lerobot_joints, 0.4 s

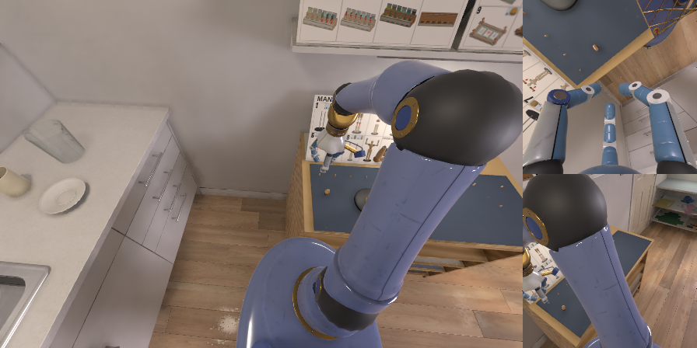R joints 10 16 9 111 -3 53 -112, 465 -17 231, -1 0 -100, -38 92 0, 31, tips 0 -24 146, 20 11 146, -20 11 146. Torso joints 576. Base. Camera 12 157 790, 57 5 -82, 9 -100 0
{"j1.pos": 9.9, "j2.pos": 16.3, "j3.pos": 8.7, "j4.pos": 111.3, "j5.pos": -3.0, "j6.pos": 53.1, "j7.pos": -112.1, "grip.pos": 22, "thumb_x.pos": 0.0, "thumb_y.pos": -23.5, "thumb_z.pos": 146.3, "index_x.pos": 20.3, "index_y.pos": 11.5, "index_z.pos": 146.2, "middle_x.pos": -20.1, "middle_y.pos": 11.4, "middle_z.pos": 146.3, "t1.pos": 576.3, "forward.pos": 0.0, "left.pos": 0.0, "turn_left.pos": 0.0}

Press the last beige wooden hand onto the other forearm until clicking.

{"j1.pos": 13.5, "j2.pos": 28.8, "j3.pos": 8.4, "j4.pos": 114.9, "j5.pos": -6.5, "j6.pos": 36.9, "j7.pos": -120.3, "grip.pos": 22, "thumb_x.pos": 0.0, "thumb_y.pos": -23.6, "thumb_z.pos": 146.4, "index_x.pos": 20.6, "index_y.pos": 11.5, "index_z.pos": 146.3, "middle_x.pos": -20.4, "middle_y.pos": 11.5, "middle_z.pos": 146.4, "t1.pos": 576.3, "forward.pos": 0.0, "left.pos": 0.3, "turn_left.pos": 0.0}
